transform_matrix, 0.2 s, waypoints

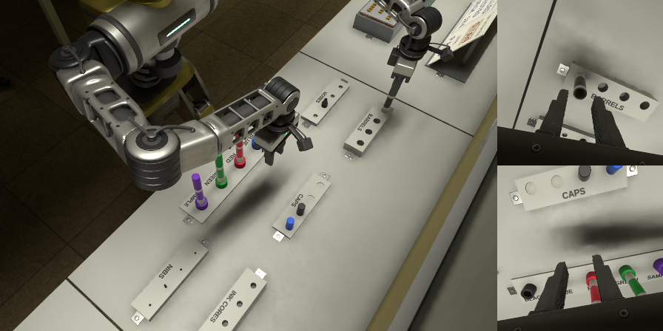R 398 -16 135, -1 0 -100, 0 -100 0, 33. L 535 381 128, 0 0 -100, 19 -98 0, 31. Base. Camera 667 -479 906, -33 43 -84, 80 60 0
right matrix: 1.000 0.001 -0.009 0.398 0.001 -1.000 0.002 -0.016 -0.009 -0.002 -1.000 0.135; gripper: 0.033
left matrix: 0.981 0.193 0.001 0.535 0.193 -0.981 0.000 0.381 0.001 0.000 -1.000 0.128; gripper: 0.031
base: 0.000 0.000 0.000

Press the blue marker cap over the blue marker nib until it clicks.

right matrix: 1.000 -0.004 -0.001 0.437 -0.004 -1.000 0.000 -0.046 -0.001 0.000 -1.000 0.117
